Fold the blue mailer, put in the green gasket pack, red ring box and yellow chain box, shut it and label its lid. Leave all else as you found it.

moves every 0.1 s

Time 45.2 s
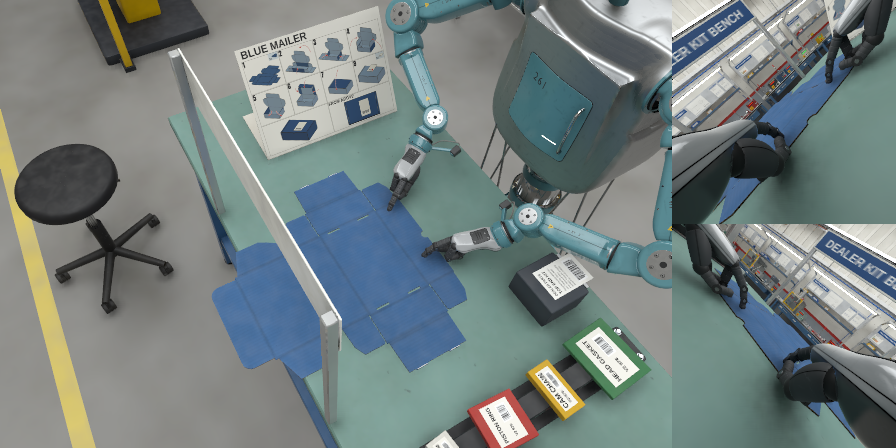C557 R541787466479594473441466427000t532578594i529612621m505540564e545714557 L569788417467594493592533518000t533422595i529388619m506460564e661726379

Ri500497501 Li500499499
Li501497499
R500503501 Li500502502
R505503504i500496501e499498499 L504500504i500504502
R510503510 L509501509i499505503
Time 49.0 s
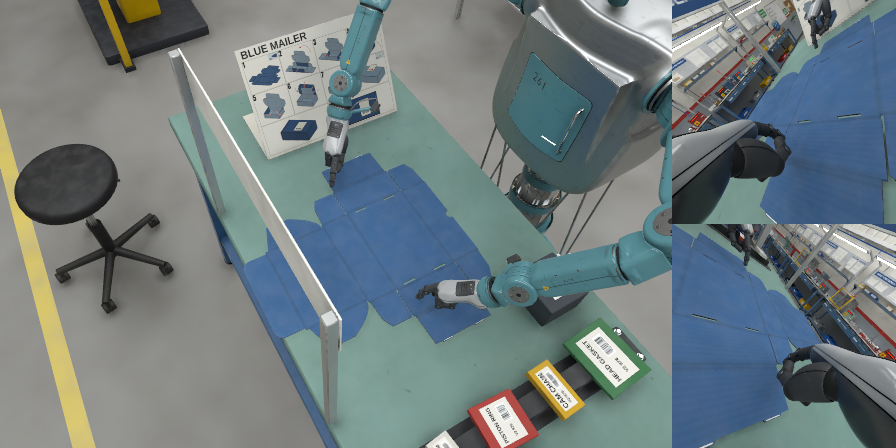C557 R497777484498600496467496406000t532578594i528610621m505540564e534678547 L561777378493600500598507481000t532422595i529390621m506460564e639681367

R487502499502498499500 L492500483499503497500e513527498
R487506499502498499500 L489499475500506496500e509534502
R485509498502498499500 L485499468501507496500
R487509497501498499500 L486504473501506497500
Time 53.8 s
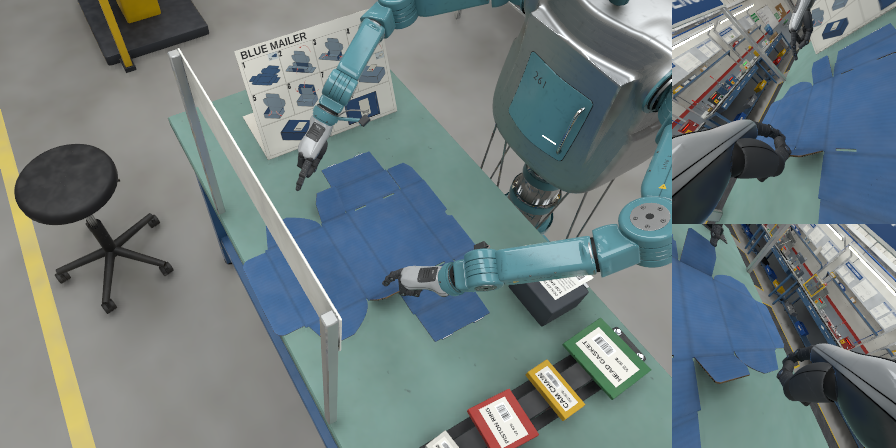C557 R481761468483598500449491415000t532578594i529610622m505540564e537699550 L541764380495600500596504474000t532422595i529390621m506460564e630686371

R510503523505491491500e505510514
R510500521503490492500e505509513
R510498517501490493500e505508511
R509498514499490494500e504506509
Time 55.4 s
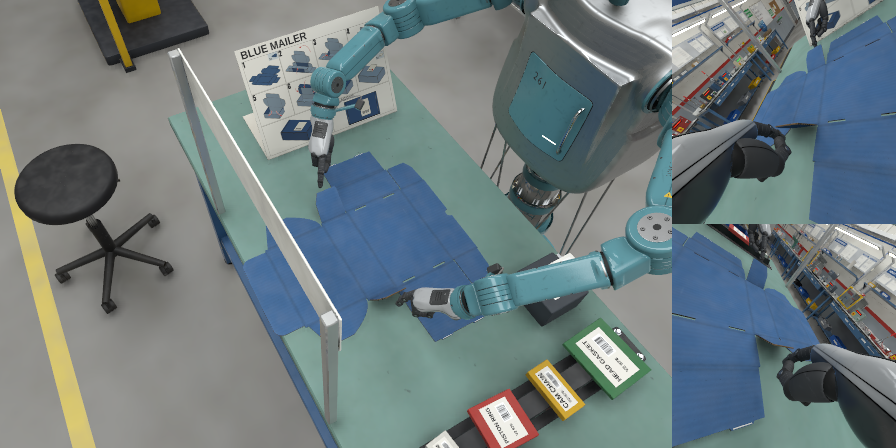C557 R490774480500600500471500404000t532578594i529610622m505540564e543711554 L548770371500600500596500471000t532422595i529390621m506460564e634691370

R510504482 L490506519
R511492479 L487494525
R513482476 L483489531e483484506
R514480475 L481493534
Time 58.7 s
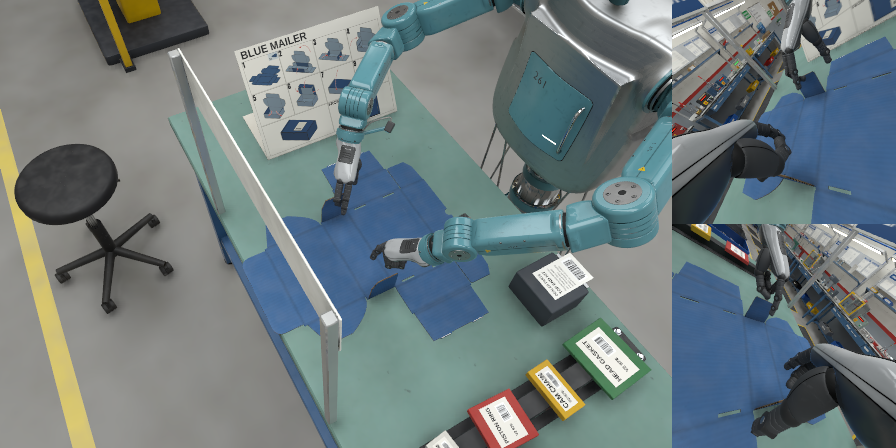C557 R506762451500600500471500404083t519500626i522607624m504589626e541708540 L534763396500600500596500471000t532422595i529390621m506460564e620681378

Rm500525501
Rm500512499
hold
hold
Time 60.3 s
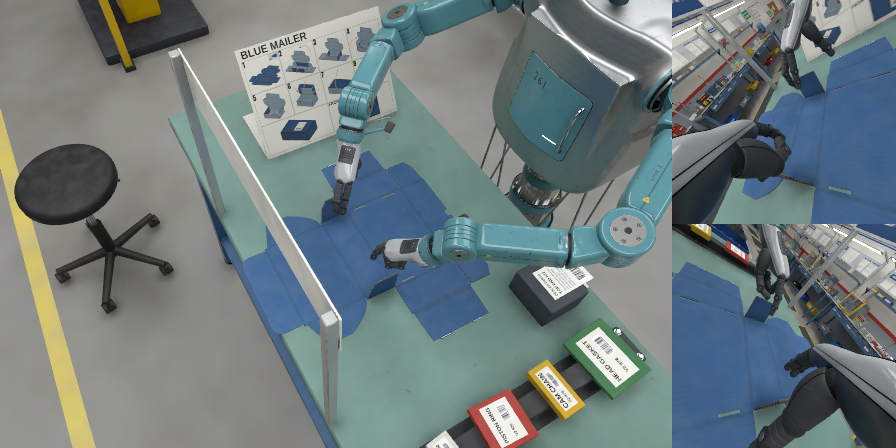C557 R506762451500600500471500404096t515488623i521606624m504606626e541709540 L534763396501600500596500471000t532422595i529390621m506460564e626701378

hold
hold
R499496502500497502500t500501500i500495501m500499499 L500502511499505503500
R498491505499493504500t500507501i500489501m500493499 L501505522498510506500
R497489507498492505500t500512501i500485501m500488500 L502507527498513507500
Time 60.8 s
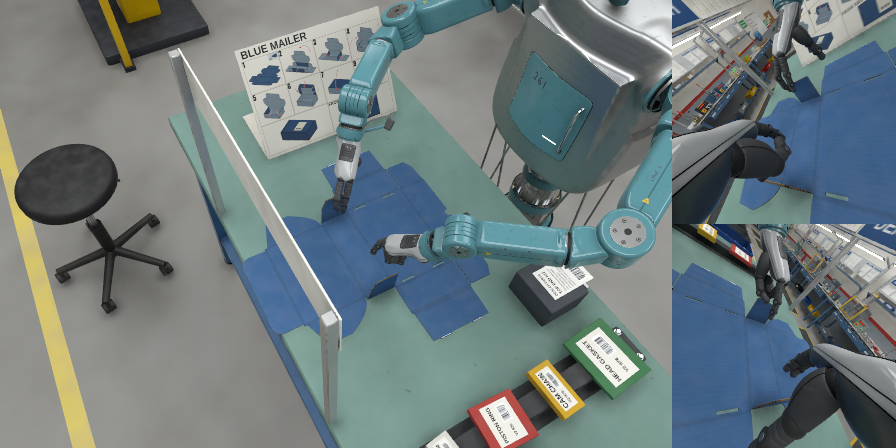C557 R506761452497600499476499403096t516490624i521600625m504604625e540708541 L534764401496600499593503464000t532422595i529390621m506460564e627702378

R497490507498492505500t500515501i500487500m500487500 L502507527498513507500
R498490506499492505500t500513500i500488500m500487500 L501506528499513508500
R497490505499492505500t499512500i500488500m500488500 L501507528499513508500
R497490505499492504500t499513500i500488500m500488500 L501507527499513507500
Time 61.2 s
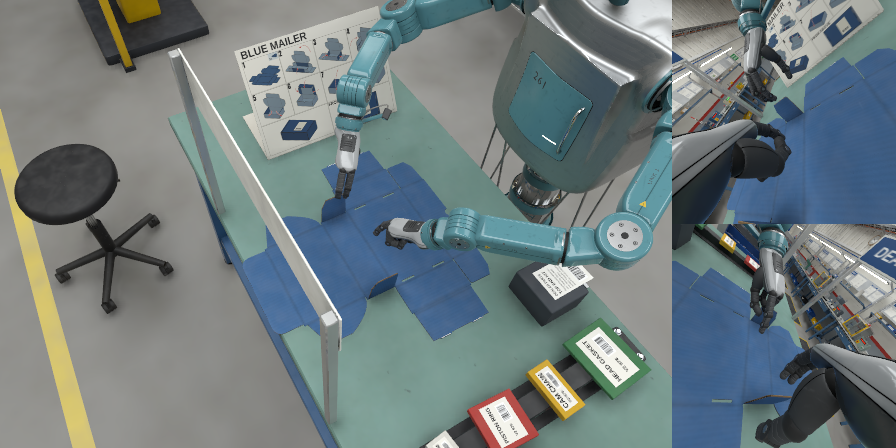C557 R504756454490599496488495401063t515507624i521584625m504587625e540706545 L535767412485599498584512447000t532422595i529390621m506460564e628706379

R497491505499492504500t500513500i500488500m500488500 L501507527498513507500
R498493504498491505500t500511500i500488500m500488500 L501506526498513508500
R498494503498491505500t500509500i500493500m500488500 L501506527499513508500
R497496502499492504500t500509500i500495500m500493500 L501507527499513507500
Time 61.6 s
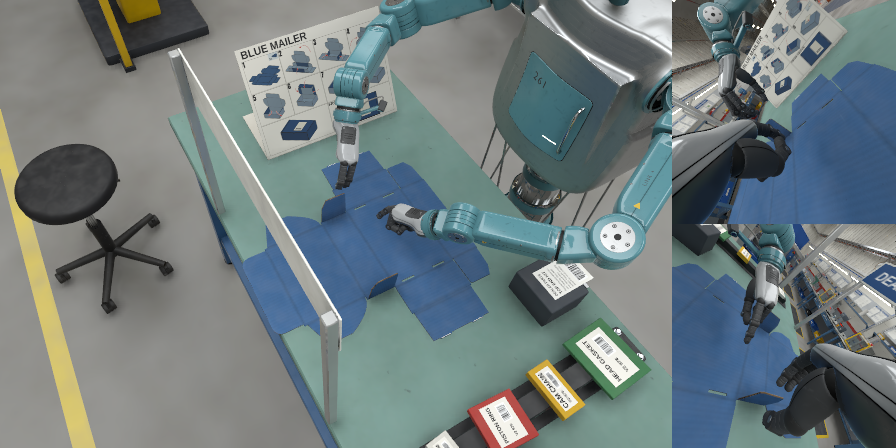C557 R503753456484598493499493400038t515519624i521571625m504574625e539705548 L535769422475597499572518433000t532422595i529390621m506460564e628710382

R496498499499492504500t500503500i500497500m500495500 L501507526498513507500
R497500497499492505500t500504500m500497500 L501507526498512507500
R497501496498492505500t500503499i500497499m500498500 L501506527499512508500
R497502496498492505500t501514497i500491498m500496499 L501507527499513508500e496508509
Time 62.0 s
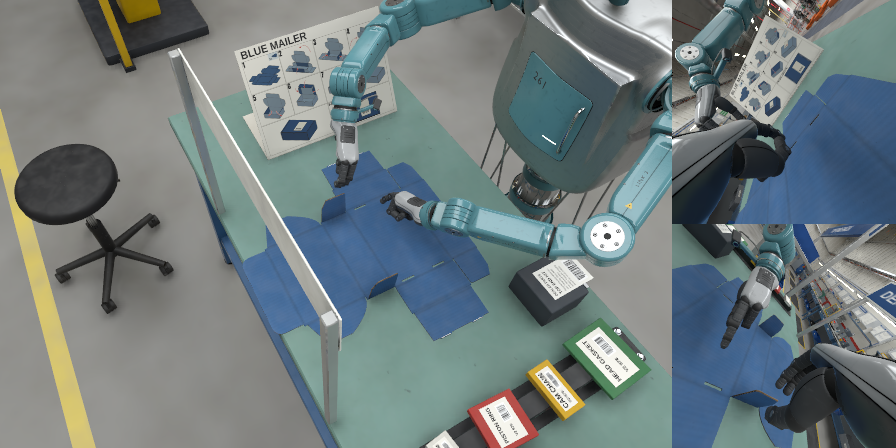C557 R501752455478597488513491401025t515526624i521566625m504567625e539706547 L535772435463593504554524419000t532422595i529390621m506460564e627715385

R497503495499492505500t500502500i500499500m500499500 L501507526498513507500
R496503494499492505500t501508498i500495499m500497499 L501510522498511506500
R496503494498492505500t500494501i500505501m500501500 L501513518499509505500
R497503494498492505500t500495501m500501501 L501514510500505503500
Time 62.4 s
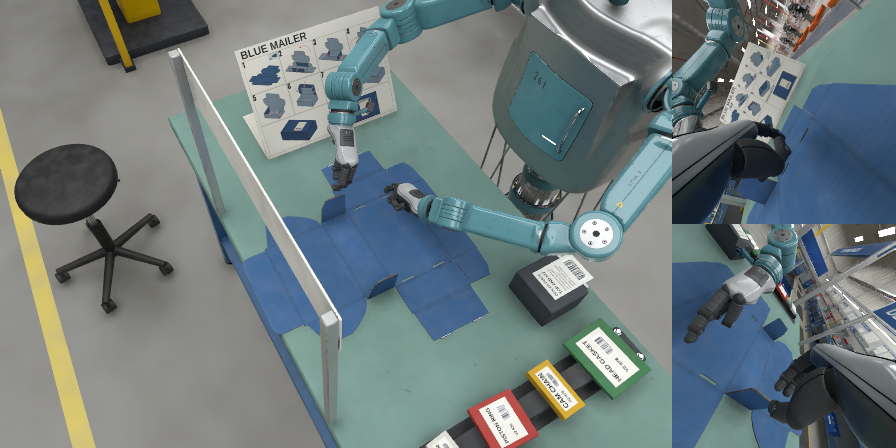C557 R500754452472595483526490404015t516533623i521562624m504565624e540707544 L535776445456589508537527411000t532422595i529390621m506460564e625719390

R497503494499492505500m500502501 L500514504500502501500
R497504494499492505500 L500514501
R496504494499492505500 L500513500
R496504494499492505500 L501513500
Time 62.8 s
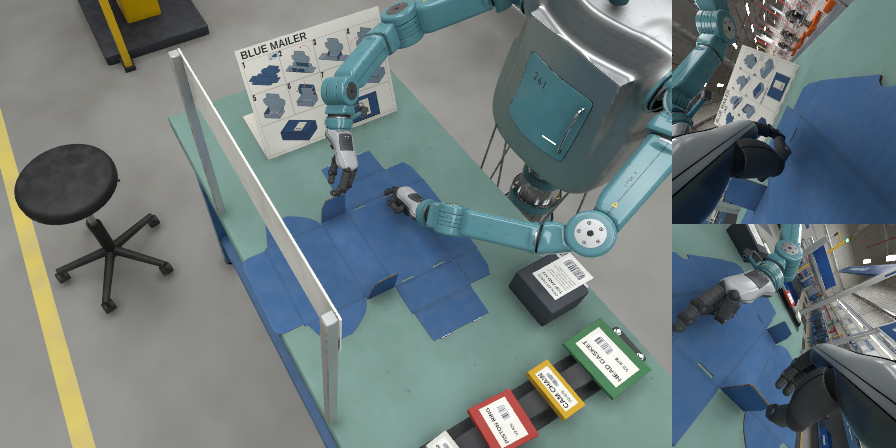C557 R498755450468592478538491408024t515527624i521566625m504566625e540708541 L535782446455589509535527411000t532422595i529390621m506460564e625723394

R496503494498492505500 L500513500
R497503494498492505500 L500513500
R497504495499493504500 L500512500
R498503497499496502500 L501510500
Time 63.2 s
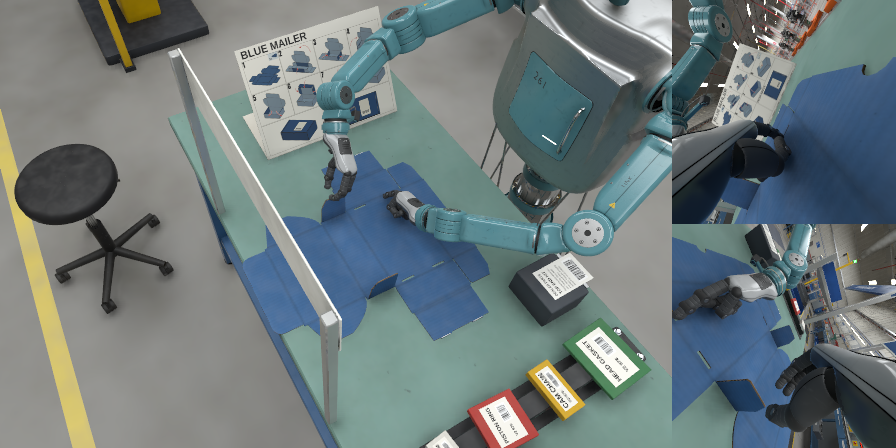C557 R496756447464589472549492413024t515527624i521566625m504566625e541709537 L535786446455589510535528411000t532422595i528387620m506460564e626726397

R499501498500498501500 Li501504502
hold
R499500500500500500500 Li502506502
R499502501 Li503506502
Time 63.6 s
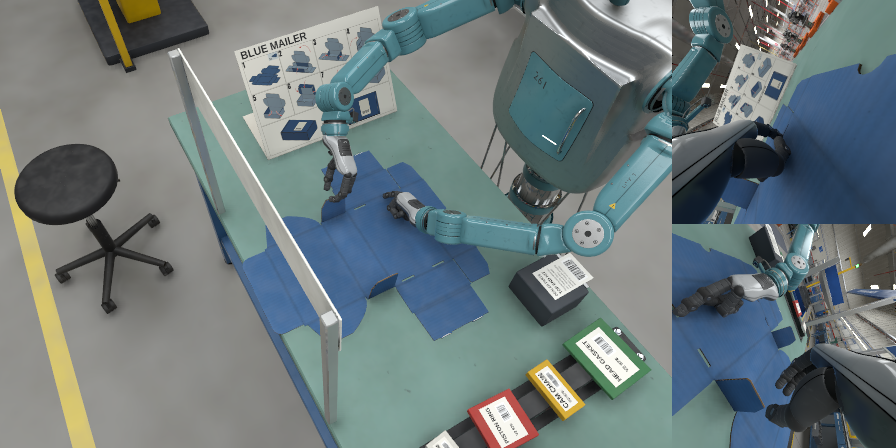C557 R496756446464589471551492414024t515527624i521566625m504566625e541709536 L535786446454588511535529411000t532422595i527386620m506460564e626727397

R498509501 Li503507503
R498516501 Li503507503
R499520500 Li503508503
R499521500
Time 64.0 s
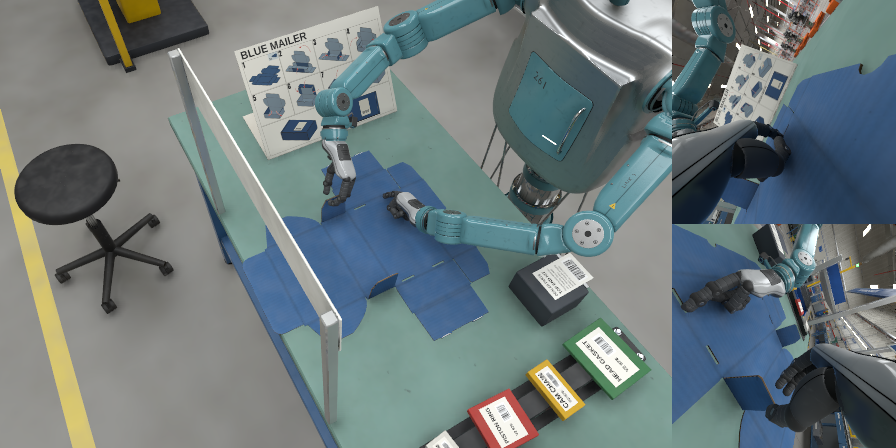C557 R496762447464589471550492414024t515527624i521566625m504566625e542711534 L535786447454588511535530411000t532422595i528387620m506460564e627727397

R499521500 Li504509503
R499519500 Li504509503
R499511500 Li504510503
hold
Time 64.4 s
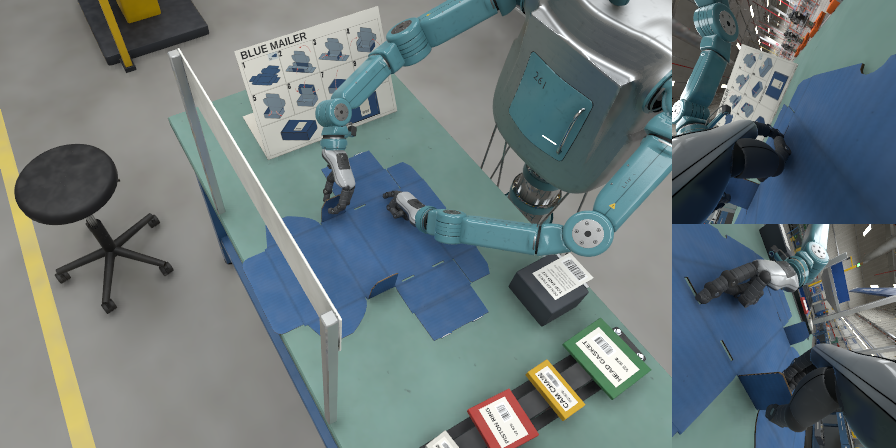C557 R496769447464589471550492414024t515527624i521566625m504566625e544714532 L535786447454588512536530411000t532422595i528388620m506460564e626727397

R500501500 Li503510503
Li503510503
Li503511503
Li503511504
Rt500505500i500496500m500495500
Li503511504
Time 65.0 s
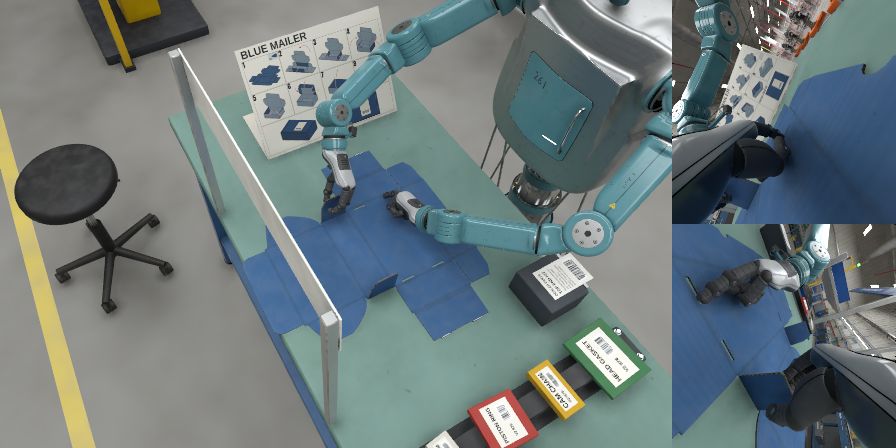C557 R496769447464589471550492414020t515529624i521565625m504564626e544714532 L535786447454588512536530412000t532422595i529389621m506460564e626727397

Rt500505500i500496500m500495500 Li503512504
Rt500504500i500496500m500495500
Rt500504500i500496500m500495500
Rt500504500i500495500m500495500
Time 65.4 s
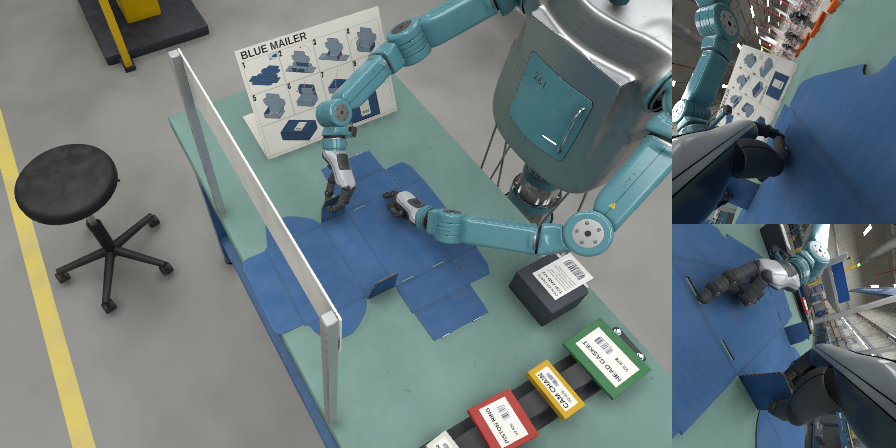C557 R496769447464589471550492414010t515534624i521560625m504559626e544714532 L535786447454588512536530412000t532422595i529389621m506460564e626727397

Rt500504500i500495500m500494500
Rt500504500i500495500m500494500
Rt500504500i500495500m500495500 Li504511503
Rt500505500i500495500
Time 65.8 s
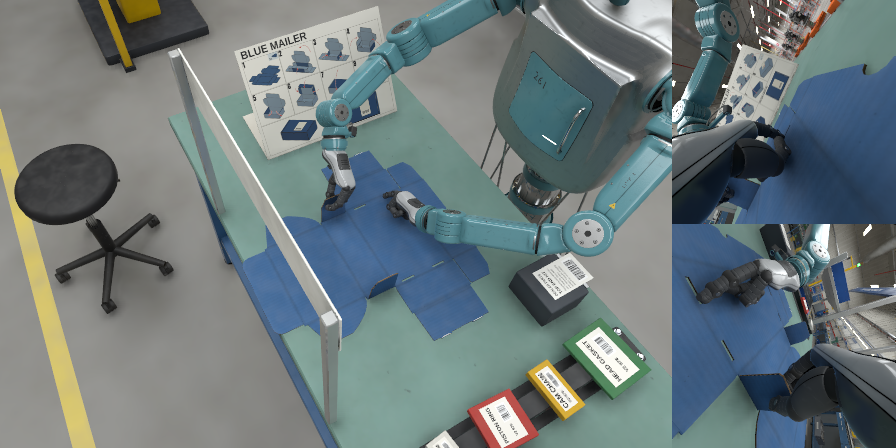C557 R496769447464589471550492414001t515538625i521554626m504553626e544714532 L535786447454588512536530412000t532422595i529389621m506460564e626727397

Rt500506497i500496498m500497498
Rt502518492i499490495m500494496 Li503512503
Rt503529486i499483491m501490494
Rt504530485i499482491m501489494
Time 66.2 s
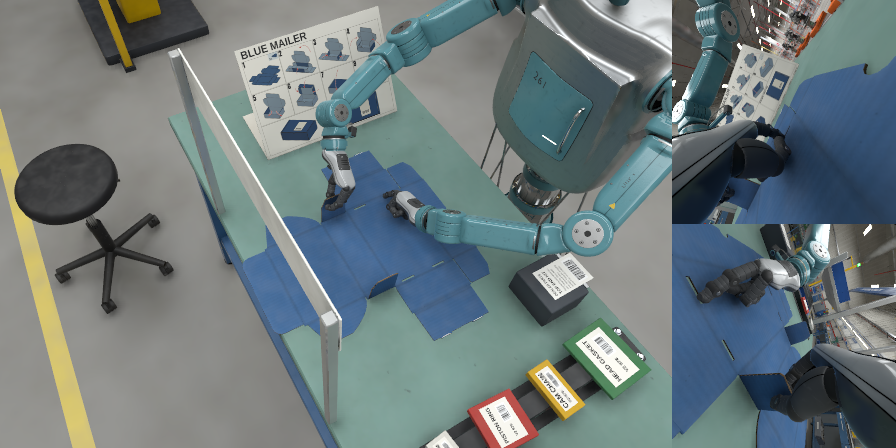C557 R496770447464589471550492414000t515540624i518552624m505552625e544714532 L535786447454588512536530412000t532422595i529390621m506460564e626727397

hold
Ri502482491
Rt504529486
Li502513503
hold
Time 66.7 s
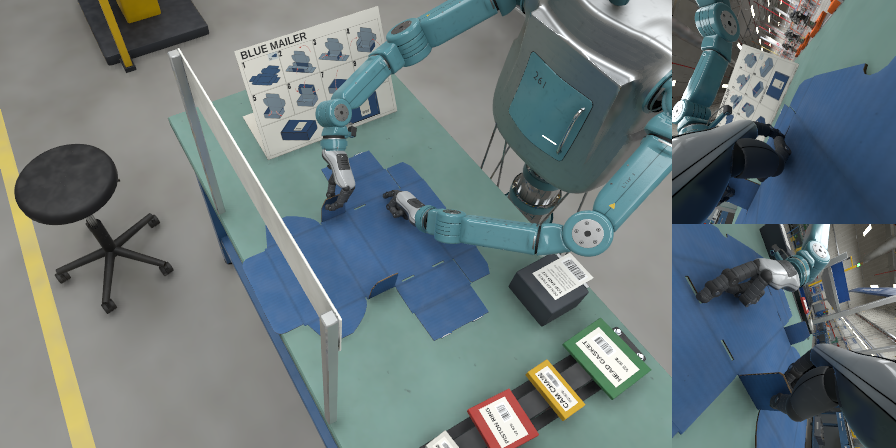C557 R496769447464589471550492414000t516540624i522552625m505552625e544714532 L535786447454588512536530412000t532422595i529390621m506460564e626727397

R502499501e498497505
R506496503 L502509498i502514504
R510494506
R513493507
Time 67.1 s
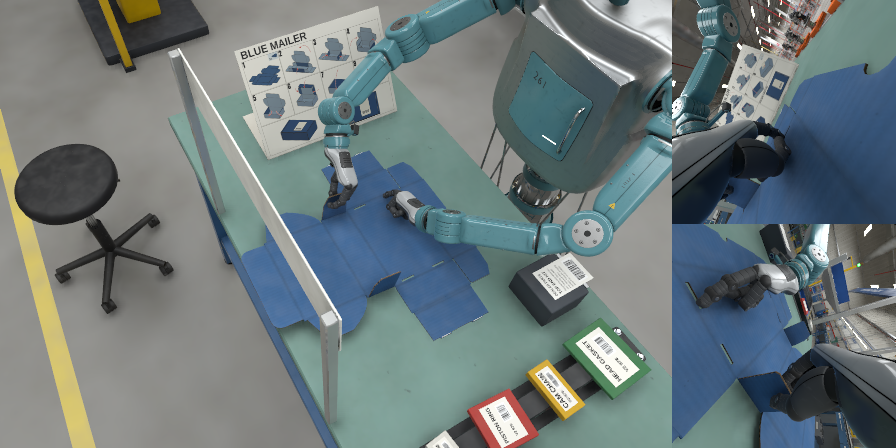C557 R498768448464589471550492414000t516540624i522552625m505552625e543713536 L535786447454588512535531412000t532422595i530389621m506460564e626727397

R515493508
R516494508
R518496509 Li500515505
R519498509 Li499515505
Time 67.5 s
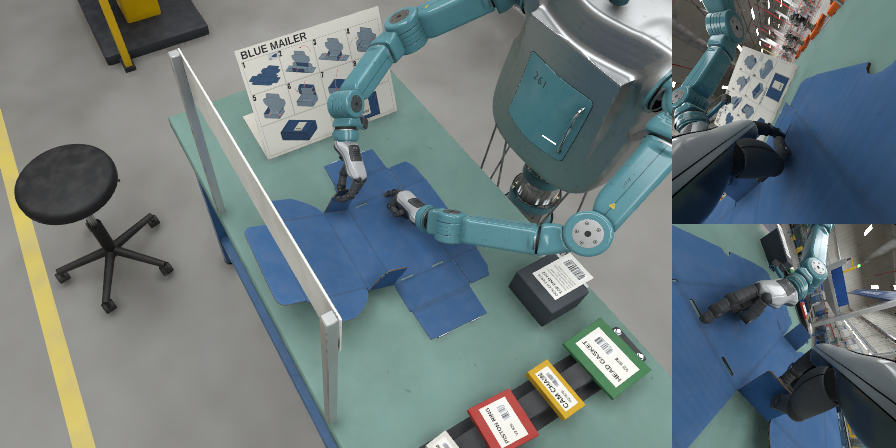C557 R503765451463588471550492414000t515540624i522552625m505552625e543714544 L535786447454588513535531411000t532422595i531389620m506460564e627727397

R516500507 Li498516505
R510500504
Li497516505
Li497517505
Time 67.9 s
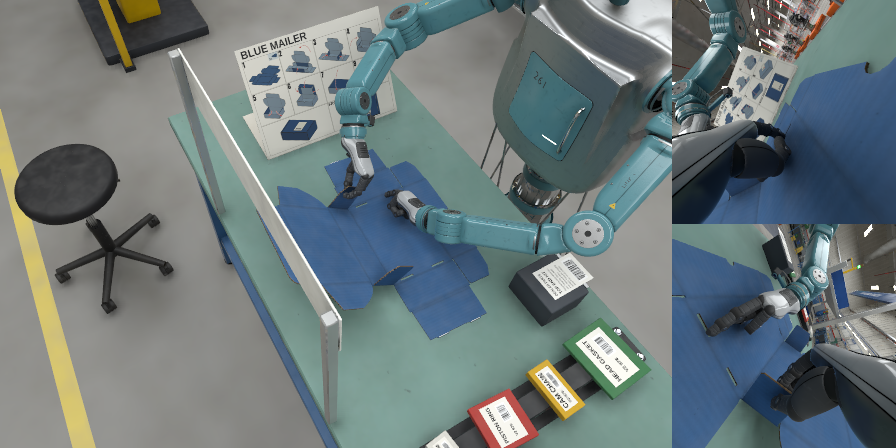C557 R507765453463588471550492414000t514540624i522552625m505552625e544714548 L535786447455588513535531411000t532422595i531389621m506460564e627727397

hold
R505501502 Li497517505
R510502504t506530485i498483492 Li497517505
R514503506
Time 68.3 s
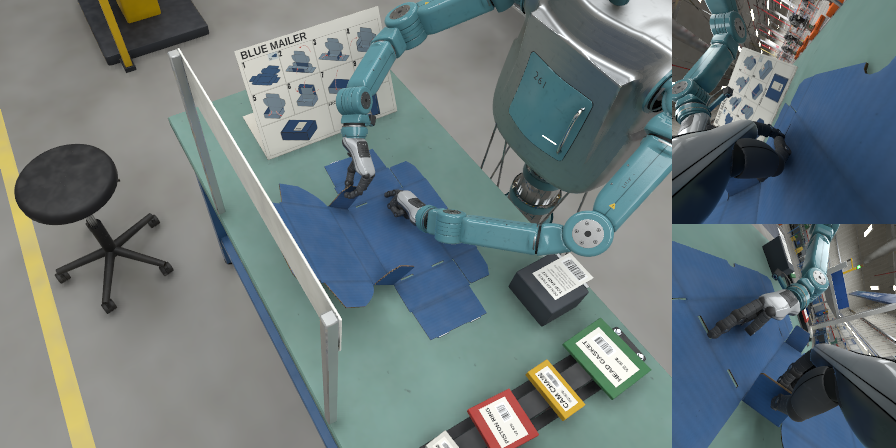C557 R508765453463588471550492414000t514540624i521552625m505552625e544714549 L535786448455588513534531411000t532422595i530389621m506460564e627727397

R515504507 Li497518505
R513505507
R512505506
R510505505
